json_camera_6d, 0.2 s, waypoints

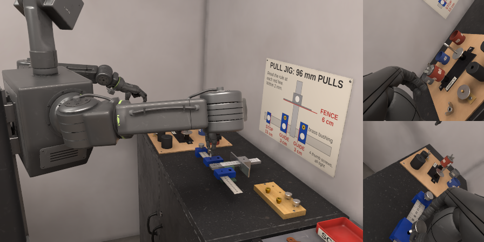R 105 102 1122, -2 95 33, -30 -32 90, 10, tips 13 23 105, 13 53 105, 6 37 54, -9 36 48, -18 34 44. L -204 -78 1443, 17 80 57, -94 30 -14, 53, tips 12 -6 104, 20 -72 105, 5 -72 106, -8 -34 56, -18 -33 50. Base. Camera 561, 2 -95 -33
{"right": {"position": [0.105, 0.102, 1.122], "rotation": [-0.954, 0.080, -0.290, -0.300, -0.316, 0.900], "gripper": 0.010, "thumb": [0.013, 0.023, 0.105], "index": [0.013, 0.053, 0.105], "middle": [0.006, 0.037, 0.054], "ring": [-0.009, 0.036, 0.048], "little": [-0.018, 0.034, 0.044]}, "left": {"position": [-0.204, -0.078, 1.443], "rotation": [0.283, 0.518, -0.807, -0.943, 0.303, -0.136], "gripper": 0.053, "thumb": [0.012, -0.006, 0.104], "index": [0.020, -0.072, 0.105], "middle": [0.005, -0.072, 0.106], "ring": [-0.008, -0.034, 0.056], "little": [-0.018, -0.033, 0.050]}, "base": [0.000, 0.000, 0.000]}

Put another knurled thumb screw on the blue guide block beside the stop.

{"right": {"position": [0.106, 0.106, 1.123], "rotation": [-0.951, 0.089, -0.296, -0.309, -0.311, 0.899], "gripper": 0.000, "thumb": [0.014, 0.030, 0.103], "index": [0.014, 0.047, 0.103], "middle": [0.006, 0.037, 0.054], "ring": [-0.009, 0.035, 0.048], "little": [-0.017, 0.034, 0.044]}, "left": {"position": [-0.204, -0.078, 1.443], "rotation": [0.283, 0.518, -0.808, -0.943, 0.303, -0.136], "gripper": 0.053, "thumb": [0.012, -0.006, 0.104], "index": [0.020, -0.072, 0.105], "middle": [0.005, -0.072, 0.106], "ring": [-0.008, -0.034, 0.056], "little": [-0.018, -0.033, 0.050]}, "base": [0.000, 0.000, 0.000]}
